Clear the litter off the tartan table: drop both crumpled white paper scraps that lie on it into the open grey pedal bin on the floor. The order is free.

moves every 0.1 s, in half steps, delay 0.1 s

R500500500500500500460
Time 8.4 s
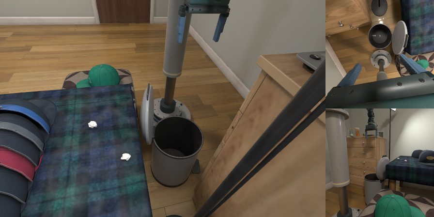C545 R535555377500600500403500477110

R491504496500500500460
R478510489500500500460
R456522479500498500460
R433532470498496499472
R415542460497494500500
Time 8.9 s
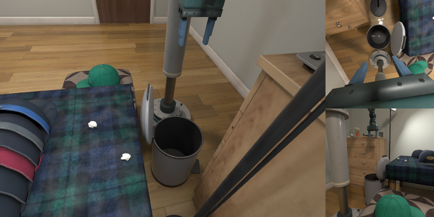C545 R529557375500600500403500476070

R406546455496492499500
R403548453496490499500
R400548453496490499500
R403548453496490499500
R405548454496490499500
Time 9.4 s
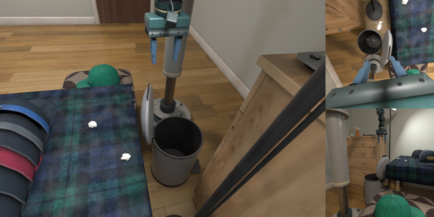C545 R507568364501600497405500469056

R403550453496490499500
R402552454496490499500
R405552454496490499500
R405554454496490499500
R406556452496490499500
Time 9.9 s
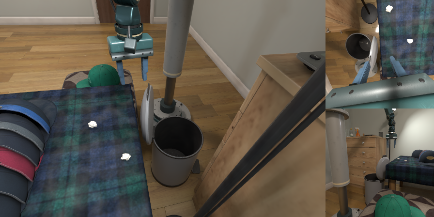C545 R484580352503600494408501461056

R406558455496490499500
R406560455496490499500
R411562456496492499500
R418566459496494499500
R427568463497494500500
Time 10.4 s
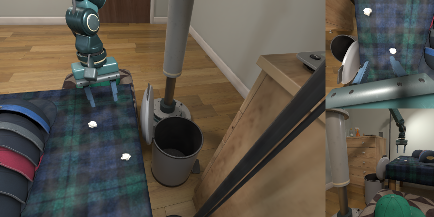C545 R463595342505600492411501454056

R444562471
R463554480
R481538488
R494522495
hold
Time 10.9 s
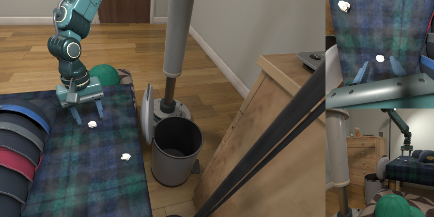C545 R453607337505600491412500452056

hold
hold
R491498506502500501500
R478500516505500504500
R462500527509500504500
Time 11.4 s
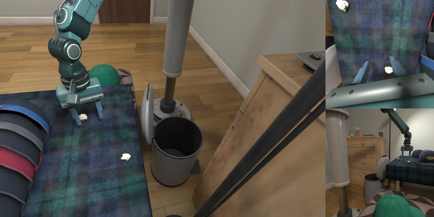C545 R452607337504600492412500452056

R455500534512500507500
R458500533512500507500
R466500525
R482500514
R492500507502500501500
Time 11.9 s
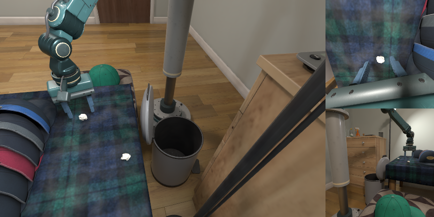C545 R443608344500600499412500452056

R499500502
hold
hold
R500502500
R500508500
R500512500
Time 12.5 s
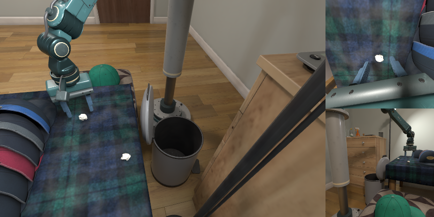C545 R442608344500600500412500452056

R500514500
R500512500
R500512500
R500514500
R500514500
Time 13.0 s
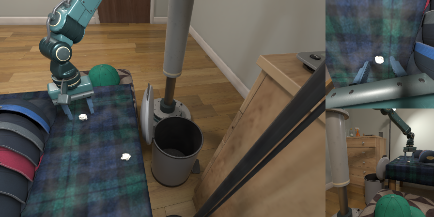C545 R442610344500600500412500452056

R500512500
R500512500
R500512500
R500514500
R500514500
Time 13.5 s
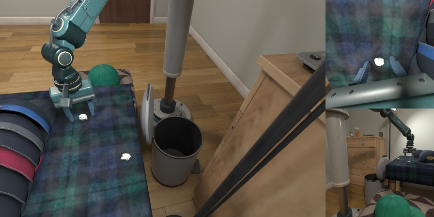C545 R442613344500600500412500452056

R500510500
R500500500
hold
hold
hold
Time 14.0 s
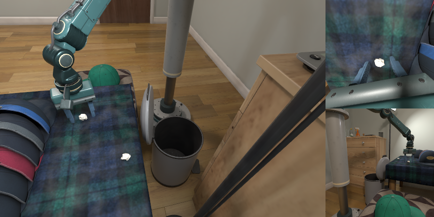C545 R442615344500600500412500452056

hold
hold
R498500499500500500462
hold
hold
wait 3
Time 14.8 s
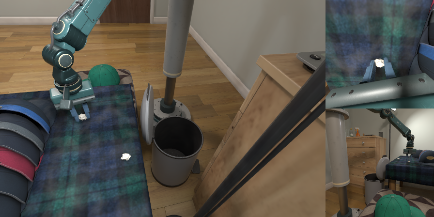C545 R442615344500600500412500452023

hold
R500500500500500500495
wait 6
R500482500
R502460501
R503434500
R510424503
R532424507501502498500
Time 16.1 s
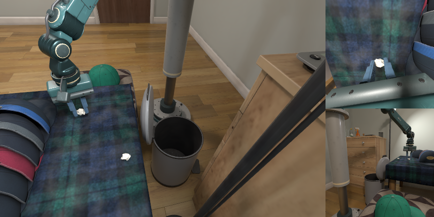C545 R443606344500600500412500452023

R556432515501504498500
R582440521500506500500
R600446527500510500500
R613454529501512498500
R619460531501514498500
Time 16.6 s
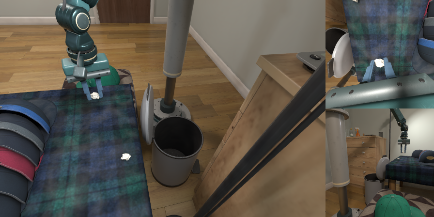C545 R459591348500600499410499457023

R619466531503512500500
R622468531501514498500
R622476531501514498500
R625484530501514498500
R622502531500512500500
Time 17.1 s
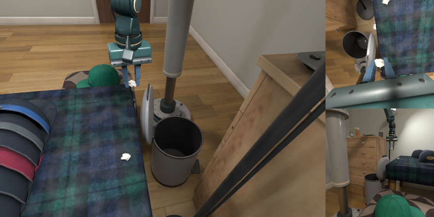C545 R488584356500600500406500467023

R622518531500514500500
R613542529500514500500
R607562527501514498500
R594582525501514498500
R580596520500514500500
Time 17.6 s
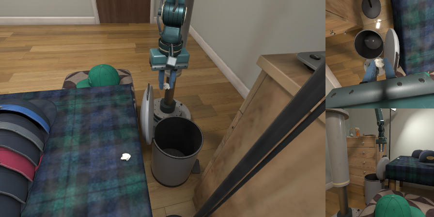C545 R515592363500600500402500478023

R565608516500514500500
R552614514498512499500
R542618511498512499500
R534622508498512499500
R525624506500512500500
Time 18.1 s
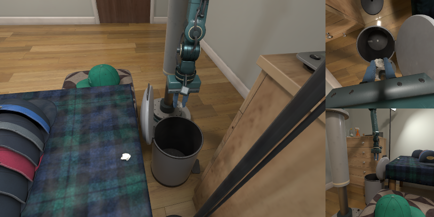C545 R528618366500600500401500489023

R519626504500510500500
R516624505
R514620505
R510602503
R507576500498500499533
